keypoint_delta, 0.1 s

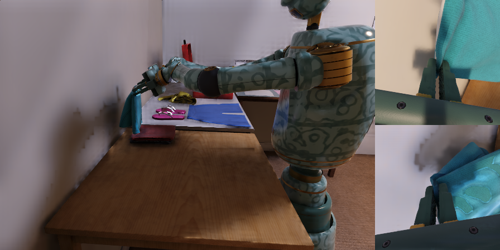R -228 226 1145, -88 47 -13, 47 88 2, 7. L -222 229 1016, -87 47 17, 48 88 1, 7. Base. Camera 485, 1 35 94, 100 -2 0

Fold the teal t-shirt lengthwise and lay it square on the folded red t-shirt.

R487507500500499501495491501 L487507501500500500497491500
